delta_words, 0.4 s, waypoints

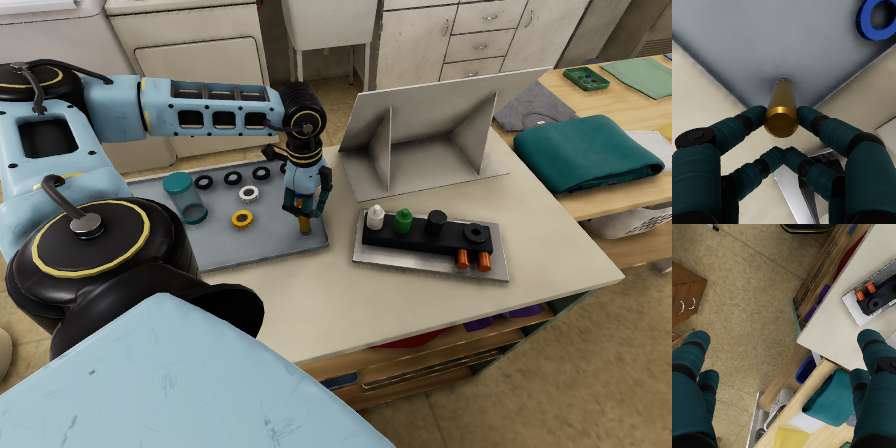R 476 109 133, 0 100 0, -69 0 72, 112, tips 19 -66 131, 19 66 131, -19 66 131, -19 -66 131. L -53 501 432, 0 100 0, 48 0 88, 19, tips 19 15 131, 19 -19 132, -19 -6 128, -19 6 128. Base. Head 46 52. Camera 597, 0 79 61, 100 0 0

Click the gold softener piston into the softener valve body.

R right 0 tipaway 0 L right 6 up 34 near 4 tipaway 0 close 16t500471483i500544471m500530478r500472479 B500500500 E500500
